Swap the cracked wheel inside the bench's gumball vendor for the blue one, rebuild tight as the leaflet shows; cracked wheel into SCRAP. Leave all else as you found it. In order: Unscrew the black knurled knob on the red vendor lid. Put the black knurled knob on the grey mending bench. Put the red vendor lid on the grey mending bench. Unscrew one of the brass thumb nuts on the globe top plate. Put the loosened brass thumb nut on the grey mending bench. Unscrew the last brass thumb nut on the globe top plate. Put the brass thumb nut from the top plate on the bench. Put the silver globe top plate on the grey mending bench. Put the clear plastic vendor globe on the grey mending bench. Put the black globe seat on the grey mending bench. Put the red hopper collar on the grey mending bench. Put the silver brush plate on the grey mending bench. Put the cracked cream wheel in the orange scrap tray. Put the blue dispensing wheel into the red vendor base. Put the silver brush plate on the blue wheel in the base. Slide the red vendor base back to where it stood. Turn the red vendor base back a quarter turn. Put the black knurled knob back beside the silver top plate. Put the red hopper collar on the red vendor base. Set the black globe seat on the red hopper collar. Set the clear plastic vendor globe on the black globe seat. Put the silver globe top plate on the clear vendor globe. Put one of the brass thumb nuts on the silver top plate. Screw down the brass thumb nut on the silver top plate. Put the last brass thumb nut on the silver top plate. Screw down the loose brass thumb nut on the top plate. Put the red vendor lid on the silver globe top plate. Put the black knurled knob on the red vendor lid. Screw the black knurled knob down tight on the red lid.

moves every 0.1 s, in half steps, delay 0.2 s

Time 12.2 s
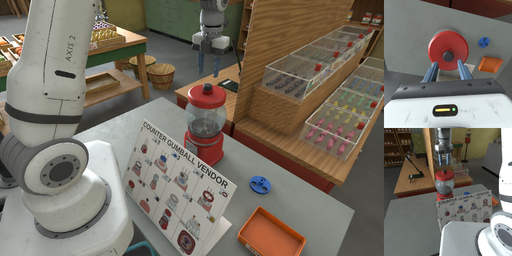C539 R512576428500600500587500451048e458483361

R501520502500496500500
R503534500500494500500
R503542500500492500500
R500542500
R500534500
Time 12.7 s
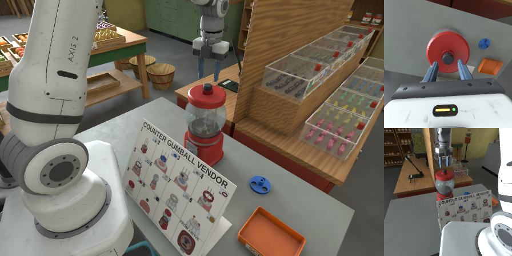C539 R513581428500600500589500454048e459484362

R500526500
R500522500
R500512500
hold
R499498498
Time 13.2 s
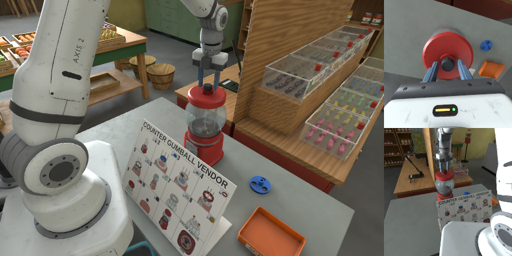C539 R513589428500600500589500455048e461486365

R499500498500500500460
R500500500500500500460
R500500500500500500460
R500498500500500500460
R500498500500500500466
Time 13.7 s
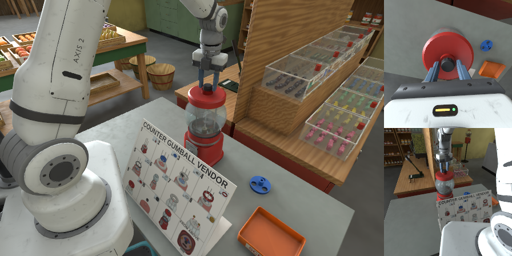C539 R513590428500600500589500455038e461487365

hold
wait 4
R500498500500450500500
R500498500502400499500
R500498500502380499500
R500498500502380499500
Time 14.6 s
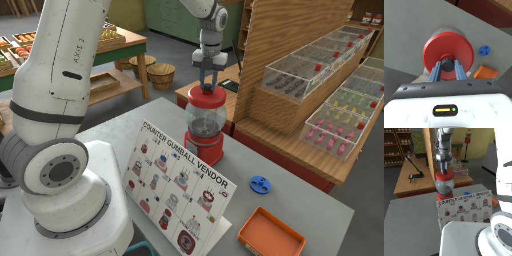C539 R513590428500600500598500478032e461487365

R500498500502380499500
R500498500502380499500
R500498500502380499500
R500498500502380499500
R500498500502380499500
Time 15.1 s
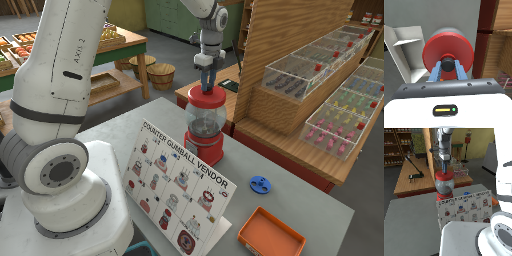C539 R513589428499600499562501579032e461487365

R500498500503380500500
R500498500503380500500
R500498500503388500500
R499498498503430500500
R499498498503474500500
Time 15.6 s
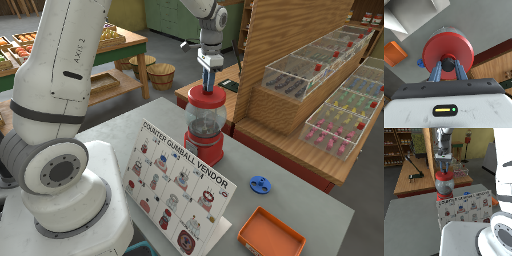C539 R513589428500600499457501590032e461487366

hold
hold
R499498498501502502510
hold
hold
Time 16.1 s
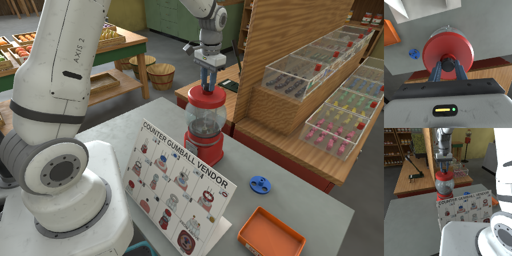C539 R513589428501600499439501579032e461487365

R500500500
R500502500500508500500
R500500500500550500500
R500498500500594500500
R500498500500616500500
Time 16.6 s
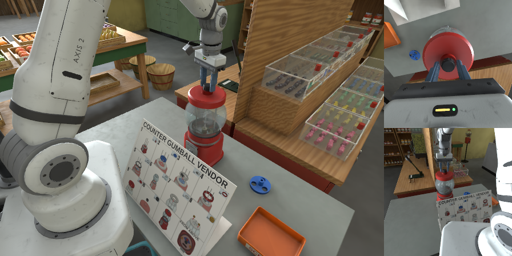C539 R513589428500600500445500583042e461487365

R500500500500620500500
R500500500500620500500
R500500500500620500500
R500500500500620500500
R498500501501620502500
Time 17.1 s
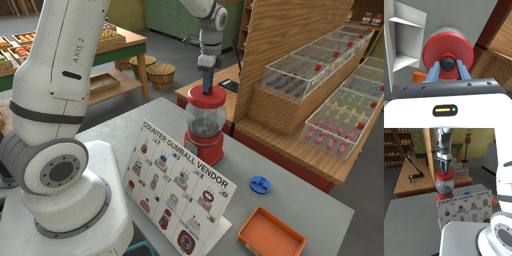C539 R513589428500600500547500588042e461486365

R498500501500620503500
R499498498498620501500
R500500500498618501500
R500500500500618500500
R500500500500620500500
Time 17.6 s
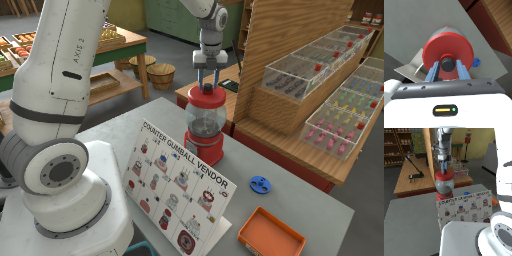C539 R513589428500600500600500496042e461486365

R499498498500620500500
R499498498498620501500
R500500500498620501500
R500500500500620500500
R498500501500620500500
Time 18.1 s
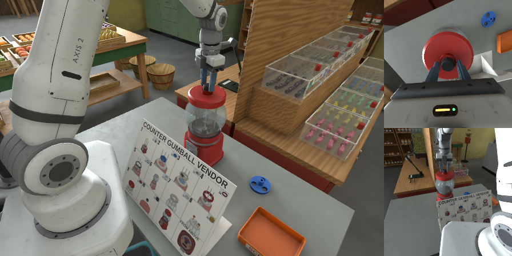C539 R513589428500600500540500408042e461486365

R497498500501620502500
R500500500500620500500
R502500499500620500500
R500500500500620500500
R500500500500620500500
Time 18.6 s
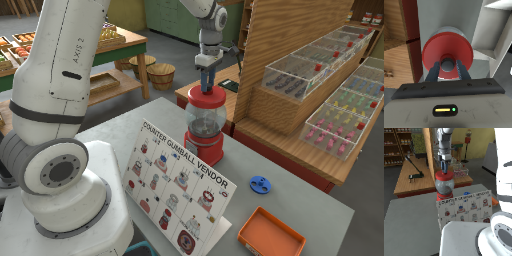C539 R513589428500600500435500424042e461486365

R500500500500620500500
R500500500500620500500
R498498501500612500460
R498498501500570500460
R500500500500526500460
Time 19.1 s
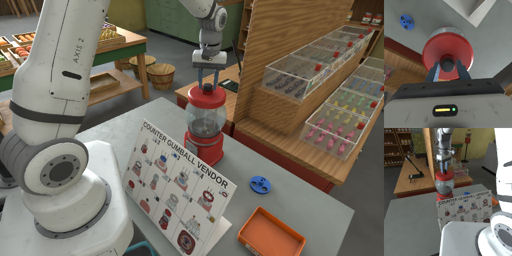C539 R513589428500600500403500525042e461486365

R499500498501504502465
hold
hold
R497500500500490500500
R497500500500448500500
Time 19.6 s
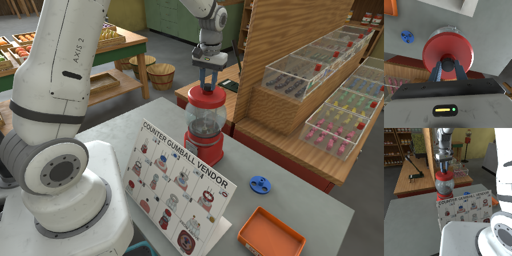C539 R513589428500600500411500545032e461486365

R497500500500404500500
R497500500500384500500
R497500500500380500500
R497500500500378500500
R497500500500376500500
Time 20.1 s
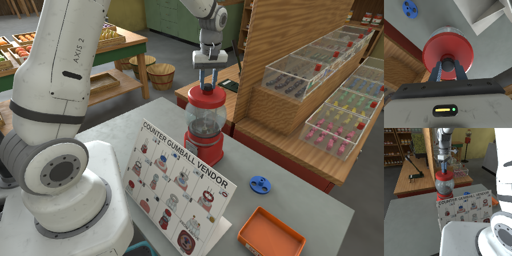C539 R513589428500600500402500478032e461486365

R497500500500376500500
R497500500502378499500
R497500500502378499500
R497500500502378499500
R497500500502378499500
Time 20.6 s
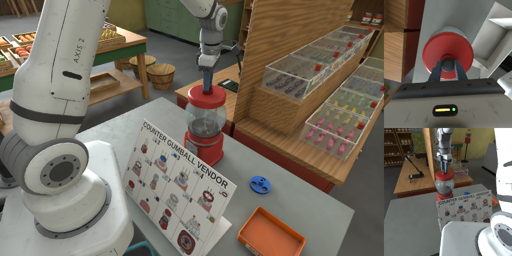C539 R513589428500600500477500403032e461486365

R497500500502378499500
R497500500501378502500
R497500500501376502500
R497500500500376500500
R497500500501378502500
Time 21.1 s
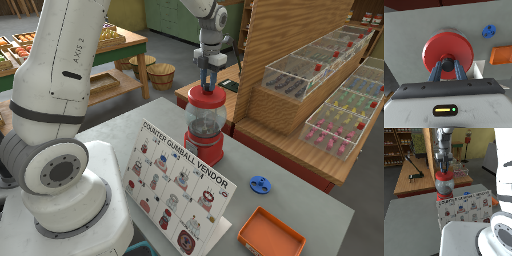C539 R513589428500600500578500437032e461486365

R497500500501380502500
R497500500500380500500
R497500500500380500500
R497500500501380502500
R497500500503378500500
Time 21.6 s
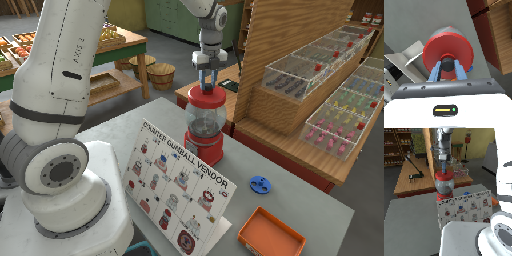C539 R513589428500600500590500544032e461486365

R497500500503378500500
R497500500502380499500
R497500500502380499500
R497500500502380499500
R497500500501388502500
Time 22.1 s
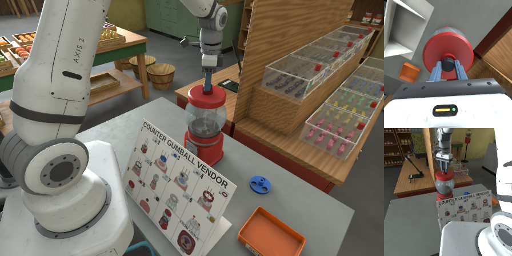C539 R513589428500600500500500600032e461486365

R497500500501428502500
hold
R497500500501496502500
hold
R497500500501500502510
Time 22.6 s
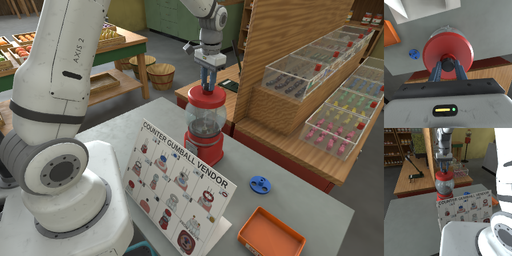C539 R513589428500600500439501579032e461486365

hold
hold
hold
R500498500500508500500
R500498500500550500500
R500500500500596500500
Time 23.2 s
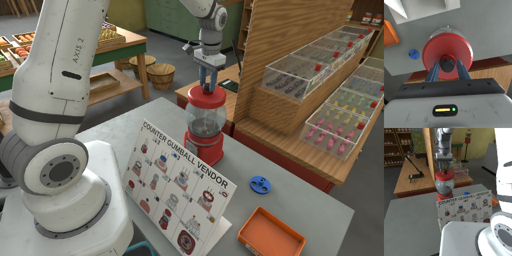C539 R512589428500600500439500579042e461486365

R502500499500616500500
R500500500500618500500
R500500500498620501500
R500500500498620501500
R500500500500620500500
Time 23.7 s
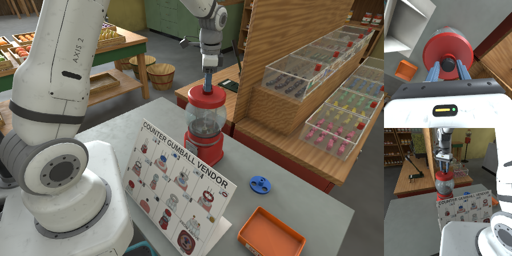C539 R513589428500600500515500599042e461486365

R499500498500620500500
R499498498500620500500
R500500500498620501500
R500500500498620501500
R500500500500620500500
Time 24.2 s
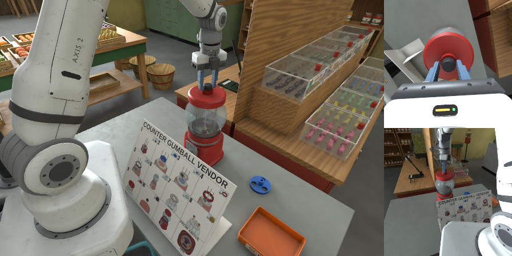C539 R512589428500600500596500529042e461486365

R500498500500620500500
R500500500501620502500
R500500500501620502500
R500500500500620500500
R500500500498620501500
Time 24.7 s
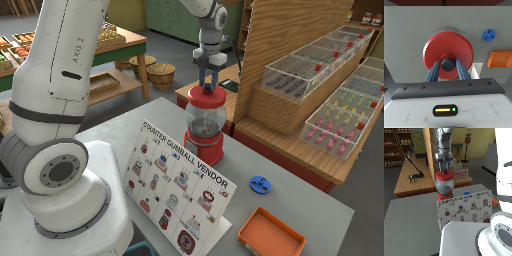C539 R513589428500600500568500427042e461486365

R498500501498620501500
R500500500500620500500
R499498498500620500500
R499498498500620500500
R500500500500620500500
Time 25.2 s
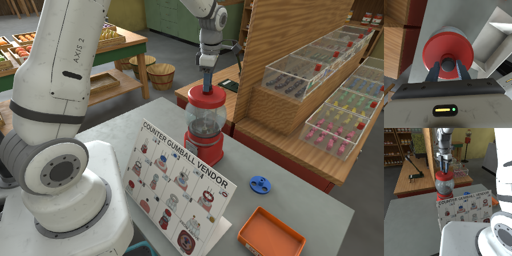C539 R513589428500600500464500407042e461486365

R500500500500620500500
R500500500500620500500
R500500500500620500500
R500500500501612502460
R500500500501570502460
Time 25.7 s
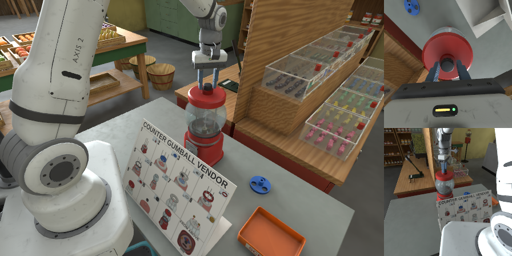C539 R512589428500600500400500493042e461486365

R500500500500524500460
R500500500499504498465
hold
hold
R498500501500490500500
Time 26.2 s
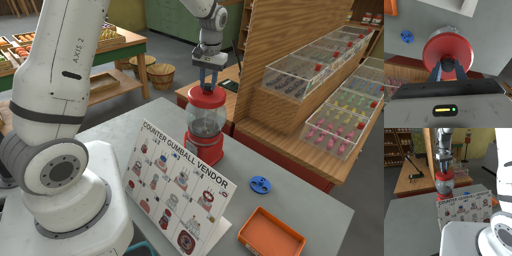C539 R513589428500600500411500545032e461486365

R498500501500448500500
R498500501500404500500
R498500501500384500500
R498498501500380500500
R498498501502378499500
